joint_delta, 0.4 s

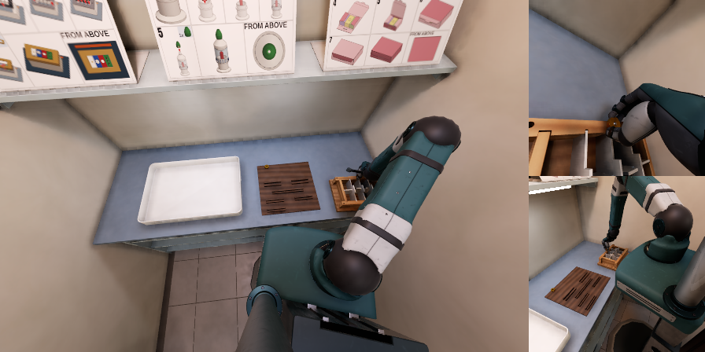R joints 26 63 103 -23 -4, 567 -230 94, -2 -4 -100, 93 -38 0, 15, tips 12 31 123, 23 59 124, 5 64 125. Torso joints 870. Base. Camera 4 186 964, 47 9 -88, 18 -98 0

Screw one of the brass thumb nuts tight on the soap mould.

R514502504497666485t508529488i498487495m500483492 B500500500
